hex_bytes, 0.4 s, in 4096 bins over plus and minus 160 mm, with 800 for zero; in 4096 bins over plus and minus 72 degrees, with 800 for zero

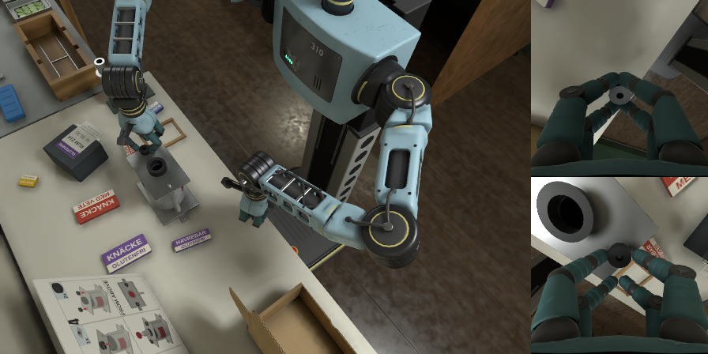R -281 828 586, 0 100 0, -98 0 19, 26, tips 19 -20 132, 19 22 131, -19 6 131, -19 -10 131. L 6 922 428, 0 100 0, 42 0 91, 0, tips 19 5 131, 19 -7 131, -19 -5 131, -19 8 131. Base. Camera 1839, 3 86 51, 100 -3 0

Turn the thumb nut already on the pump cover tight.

8027FB7FF8007FF80EF578009767328005F46BB8006216678009D4680800800800800800800FFF800800800800800800800800800800800800800800800
